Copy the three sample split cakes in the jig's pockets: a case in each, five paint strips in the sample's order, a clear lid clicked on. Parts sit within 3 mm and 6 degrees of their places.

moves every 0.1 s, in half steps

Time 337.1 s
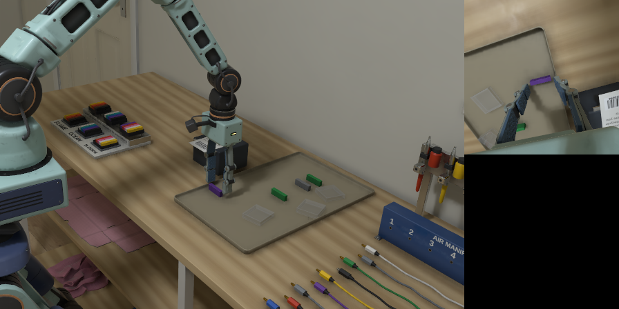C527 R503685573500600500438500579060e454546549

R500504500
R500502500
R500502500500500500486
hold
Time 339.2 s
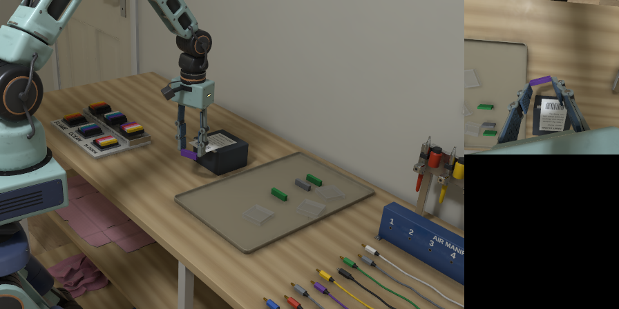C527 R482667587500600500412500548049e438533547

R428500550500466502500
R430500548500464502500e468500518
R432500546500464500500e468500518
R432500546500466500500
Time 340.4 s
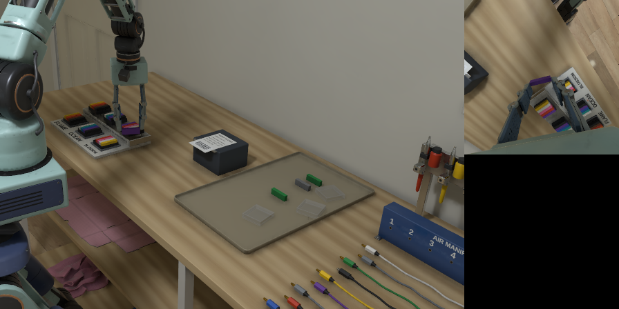C527 R437667619500600499405500469049e421536559

R422502552502466500500
R420510552500466500500
R422520552500466500500
R436532542502472500500
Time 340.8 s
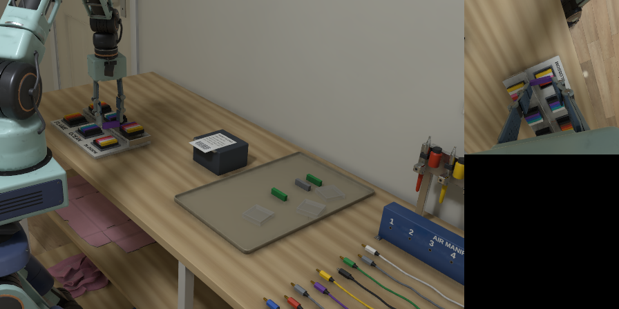C527 R420669631500600500416500445049e415541566

R456540530502478502500
R476536518502486502500
R490526508502492500500
R496512502
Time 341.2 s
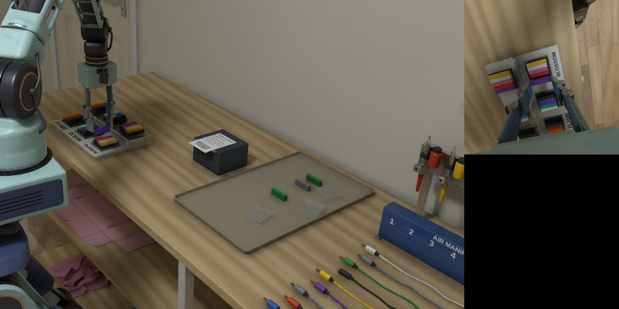C527 R414677636500600500423500436049e413547571

hold
hold
R500500500498500500500
R500500500
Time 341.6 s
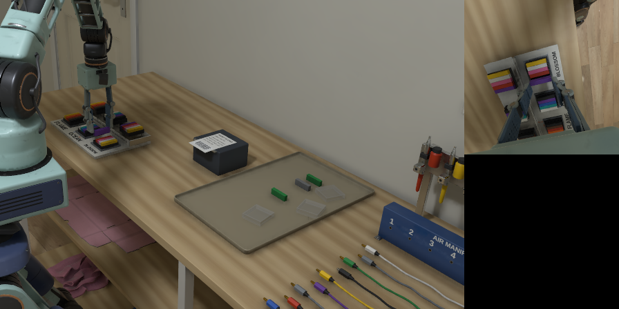C527 R413677636500600500424500435049e413547571

R500502500
R502504498
R504510498
R502514500
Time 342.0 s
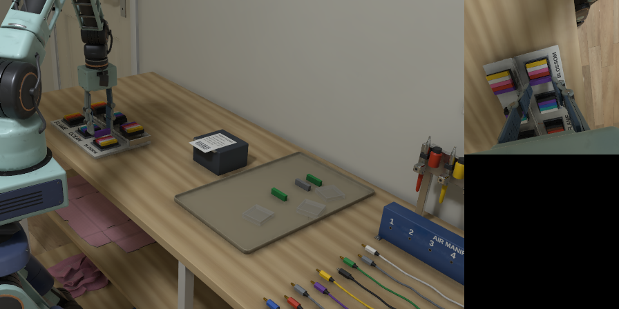C527 R414678635500600500424500435049e413548571

R500514500500498500500
R500514500
R500514500
R500512500
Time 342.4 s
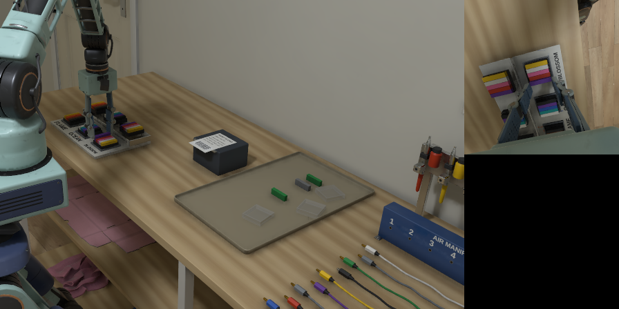C527 R414682635500600500424500435049e414550573

R500510500
R500508500
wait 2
R500500500
hold
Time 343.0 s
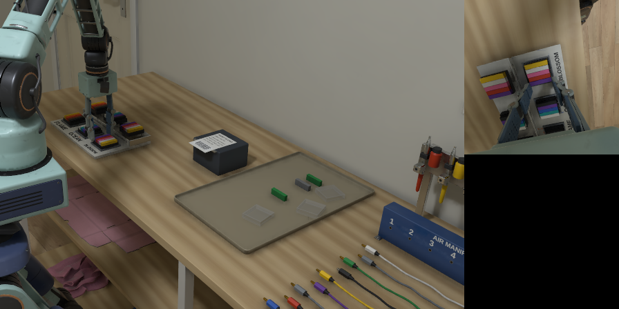C527 R414683635500600500424500435049e414551573

hold
R500500500500500500510
R500500500500500500508
hold
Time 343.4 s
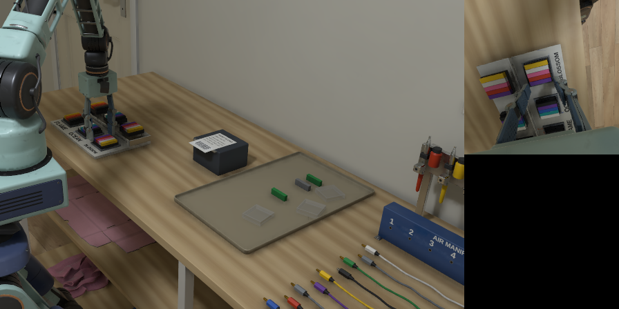C527 R414683635500600500424500435057e414551573

hold
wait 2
R500488500
R502474498500500500511
R504458496
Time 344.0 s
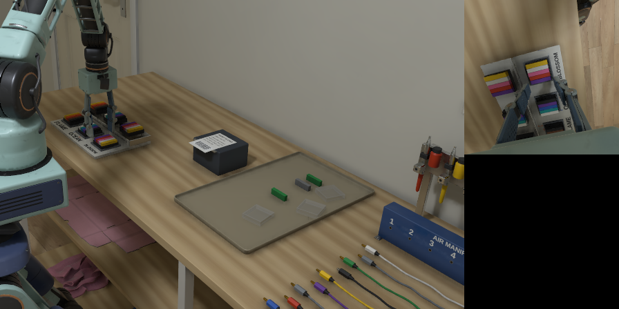C527 R414679635500600500424500435060e414549572

R512446490
R536444474500498500500e512456464
R558452454e522454458
R576468442500496500500
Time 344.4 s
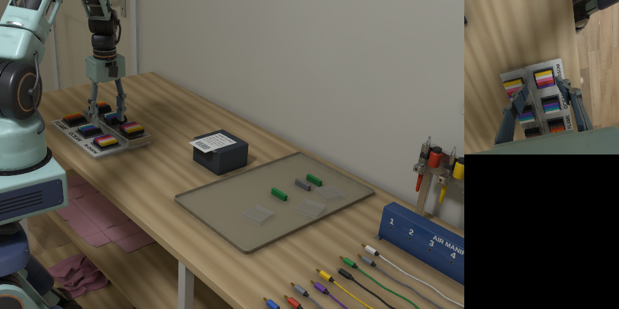C527 R423668628500600501425501434068e416540564

R584484436498496500500
R586496436498496500500
R586500436
R586500434498496500500
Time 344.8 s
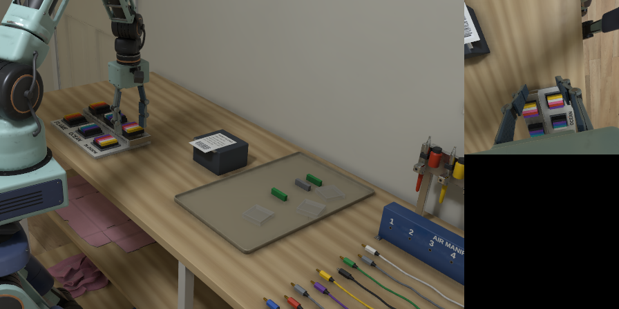C527 R442667613500600501427500432068e426534555

R586500434498496500500
R588500432498496500500
R586500432500496500500
R584500436500496498500
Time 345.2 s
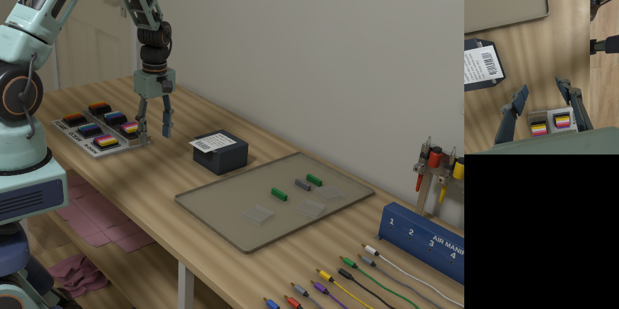C527 R459667600500600501429500429068e436531546

R584500434498496498500
R586500434498496500500
R588500434500496500500
R588500432500496500500
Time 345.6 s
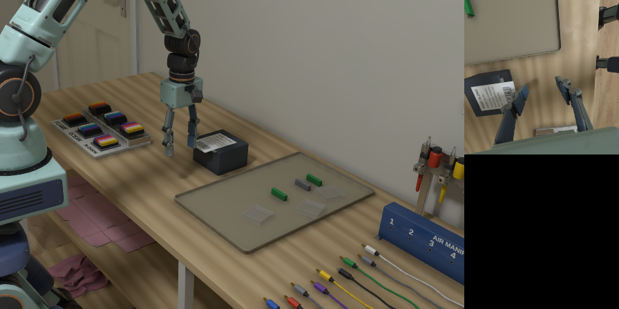C527 R477667585500600500432500427068e445531538

R586500432498496498500e532504468
R586500434498496498500e532506470
R586500436500496500500e536510466
R586500434500496500500e538512464
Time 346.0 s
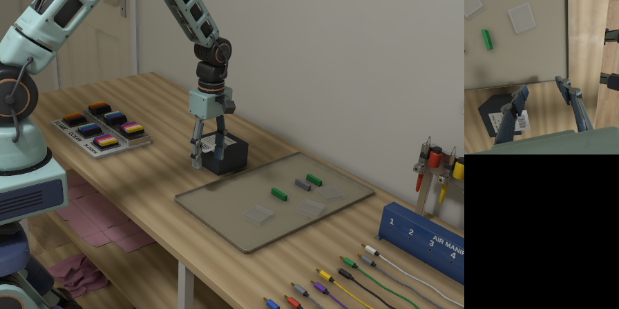C527 R498667569500600500434500425068e453532530

R586500434500496498500
R584500434500496498500
R584504434
R584518436498498500500
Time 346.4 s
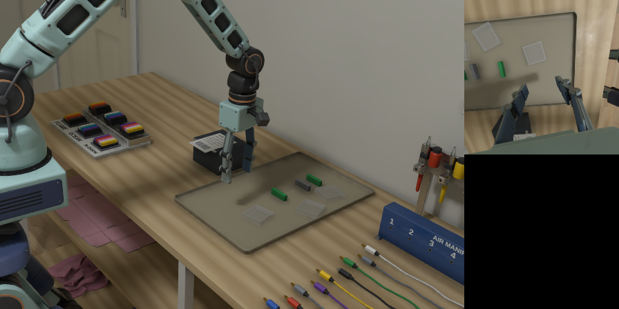C527 R514667556500600500436500423068e462536521

R578532440498496498500
R556544456
R536548472500498498500
R520542486
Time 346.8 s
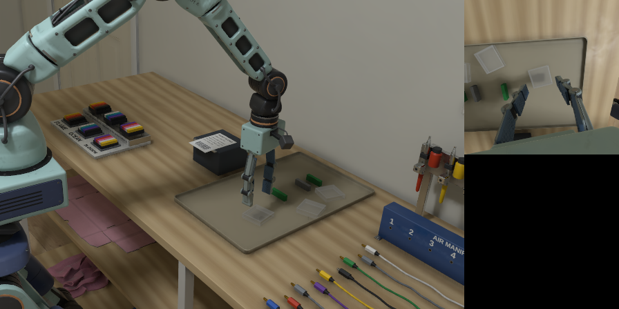C527 R528677545500600500438500422068e471545517

R508528494
R502512498
R500504500
hold
hold
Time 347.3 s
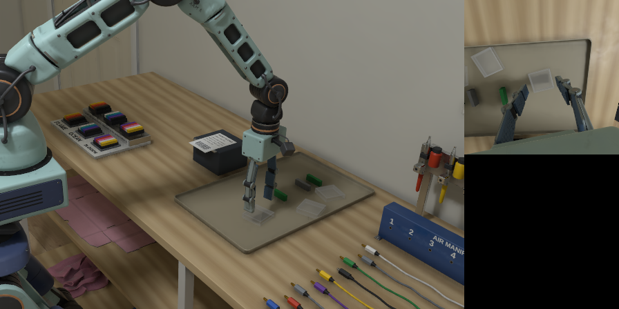C527 R528680545500600500438500422068e473548517

R500514500
R500528500
R502532500
R502526502
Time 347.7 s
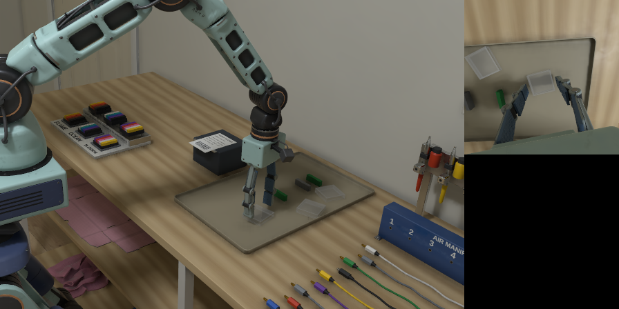C527 R528684545500600500438500422068e475550518

R500518500
R500510500
R500506500
hold
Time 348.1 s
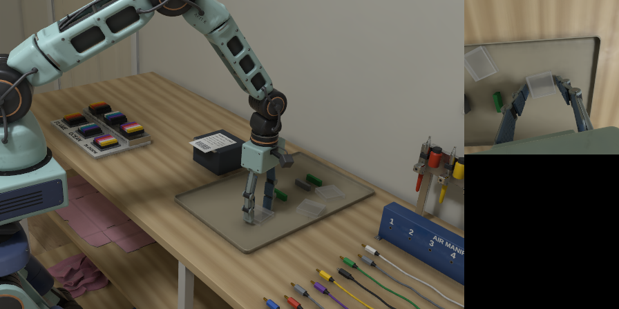C527 R529687545500600500438500422068e476552518

hold
R500500500500500500481
hold
hold
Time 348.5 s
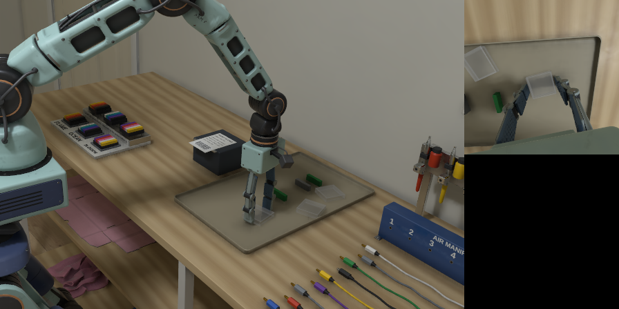C527 R529687545500600500438500422058e476552518

hold
hold
hold
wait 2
R500492500
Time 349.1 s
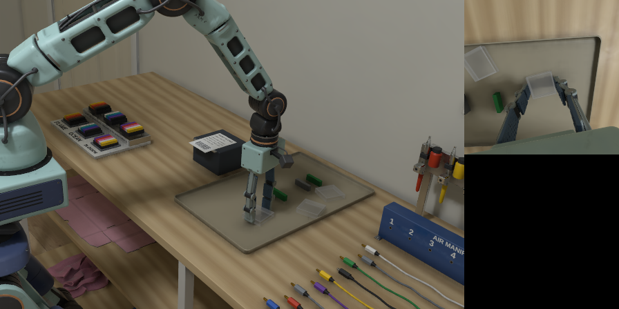C527 R529687545500600500438500422057e476552518

R500480500
R498464500
R494448504
R482434516500502502500
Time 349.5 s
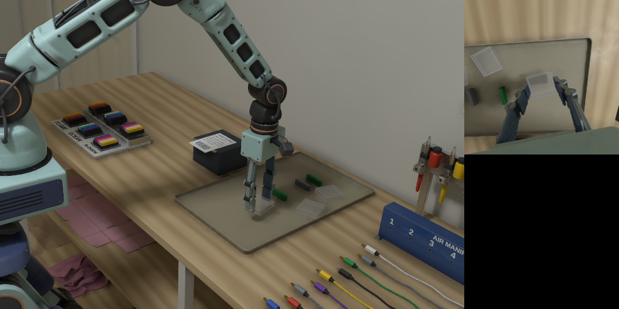C527 R528678545501600500438500422057e473547517

R464430528
R442444542500502500500
R426462554500504500500
R420482562500504502500
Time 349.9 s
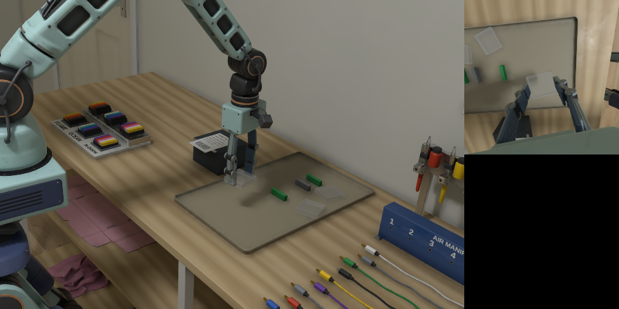C527 R514667556501600500436501423057e463537520

R416494566500504502500
R414500566500504502500e458482544
R414500566500504502500
R416500564500504500500
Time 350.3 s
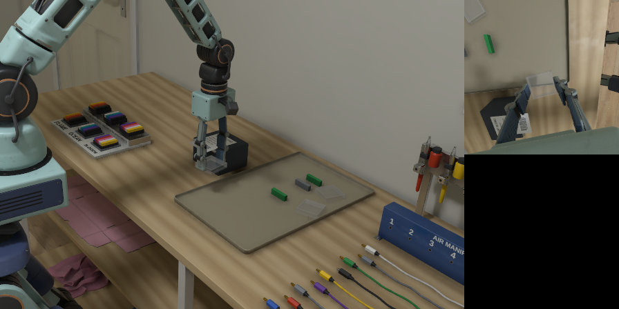C527 R496667571500600500433500425057e454532529

R414500562500504500500
R414498564500504502500
R416500564500504502500
R414502564500506502500
